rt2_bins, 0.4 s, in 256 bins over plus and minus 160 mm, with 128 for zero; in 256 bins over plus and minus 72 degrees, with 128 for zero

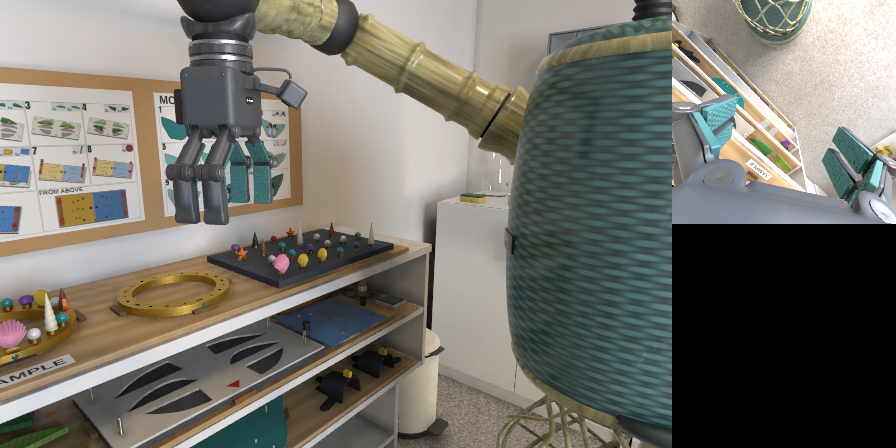R 538 228 1074, 0 0 -100, 0 100 0, 112. Base. Camera 332 661 1162, 19 -96 -21, -98 -20 0

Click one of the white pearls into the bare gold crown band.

0 144 72 124 128 128 126 143 128 128 128
